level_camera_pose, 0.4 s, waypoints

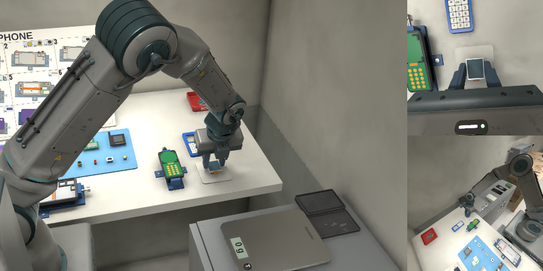R 40 694 889, -8 95 30, 97 0 25, 33. Base. Camera 725, 1 57 82, 100 -2 0
R510673472492595530597500525033 B500500500

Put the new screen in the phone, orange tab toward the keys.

R497665474493595530597500525029
